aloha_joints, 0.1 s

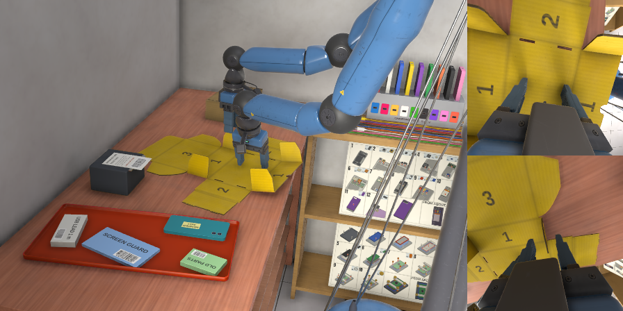R joints -13 35 51 0 -87 12, 614 -97 82, 0 -1 -100, 0 -100 1, 42. L joints -20 15 69 18 -78 -72, 494 -7 18, 0 -31 -95, -100 0 0, 70. Torso joints 774. Base. Camera -100 1321 725, 40 -81 -43, -89 -46 4
[-0.352, 0.268, 1.199, 0.306, -1.365, -1.261, 0.75, -0.219, 0.606, 0.898, -0.005, -1.511, 0.215, 0.45, 0.774, 0.000, 0.000, 0.000]

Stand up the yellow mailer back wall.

[-0.350, 0.281, 1.136, 0.306, -1.327, -1.282, 0.75, -0.218, 0.658, 0.695, -0.005, -1.359, 0.214, 0.22, 0.773, 0.000, 0.000, 0.000]
